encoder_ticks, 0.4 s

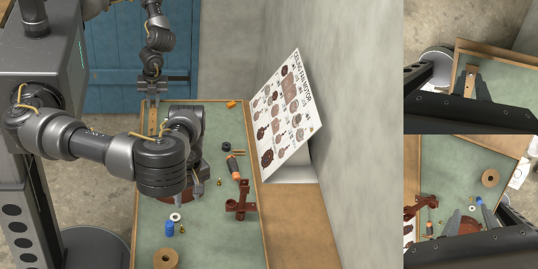R joints 108 38 -115 125 -70 4 55, 435 -254 209, 0 0 -100, -86 -50 0, 46. L joints 81 56 -122 130 -61 -28 -112, 318 349 41, 0 0 -100, 100 0 0, 21. Torso joints 819. Base. Camera 405 -1148 1294, 5 73 -69, 100 -4 4
3278,2477,736,3472,1248,2092,2670,46,2970,2685,663,3522,1351,1732,774,21,819,0,0,2048

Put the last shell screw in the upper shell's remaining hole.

3278,2477,736,3472,1248,2092,2670,46,2965,2683,664,3518,1356,1728,770,21,819,0,0,2048
